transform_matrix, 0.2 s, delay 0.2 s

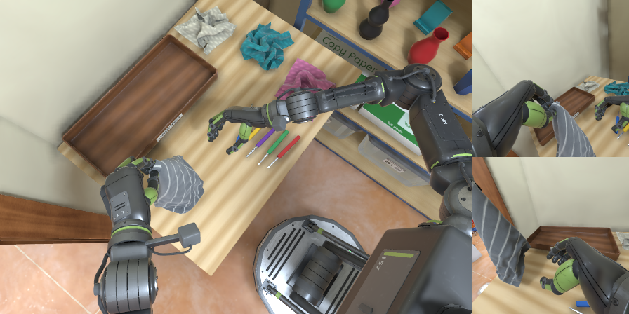R 542 -80 144, 8 75 -66, 99 0 12, 40, tips 14 19 124, 21 74 125, 4 74 125, -13 75 121, -27 76 109. L 571 87 340, 18 -47 -86, -86 35 -37, 0, tips 16 -44 122, 21 -57 125, 4 -54 124, -12 -52 122, -27 -54 109. Base. Camera 375 97 933, 14 -21 -97, -81 -59 1
right matrix: -0.088 0.993 0.081 0.542 0.666 -0.001 0.746 -0.080 0.741 0.119 -0.661 0.144; gripper: 0.040; thumb: 0.014 0.019 0.124; index: 0.021 0.074 0.125; middle: 0.004 0.074 0.125; ring: -0.013 0.075 0.121; little: -0.027 0.076 0.109
left matrix: -0.471 -0.864 0.178 0.571 -0.812 0.347 -0.470 0.087 0.344 -0.366 -0.865 0.340; gripper: 0.000; thumb: 0.016 -0.044 0.122; index: 0.021 -0.057 0.125; middle: 0.004 -0.054 0.124; ring: -0.012 -0.052 0.122; little: -0.027 -0.054 0.109
base: 0.000 0.000 0.000

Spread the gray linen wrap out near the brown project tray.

right matrix: -0.088 0.993 0.081 0.542 0.666 -0.001 0.746 -0.080 0.741 0.120 -0.661 0.144; thumb: 0.015 0.020 0.124; middle: 0.004 0.073 0.125
left matrix: -0.472 -0.864 0.178 0.571 -0.812 0.347 -0.470 0.087 0.344 -0.366 -0.865 0.340; thumb: 0.017 -0.051 0.119; index: 0.020 -0.051 0.123; middle: 0.004 -0.053 0.123; ring: -0.012 -0.053 0.122; little: -0.027 -0.053 0.109
